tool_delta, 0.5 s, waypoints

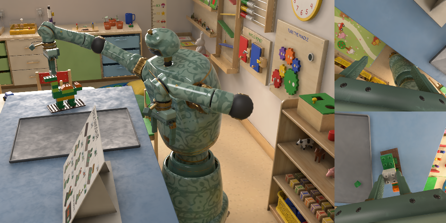R -605 674 1934, 1 100 -2, -51 2 86, 31. L -19 729 1322, 0 100 0, -58 0 82, 110. Base. Camera 893, 0 43 90, 100 0 0

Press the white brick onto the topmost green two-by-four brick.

R502500507500500500490 L500500500 B500500500
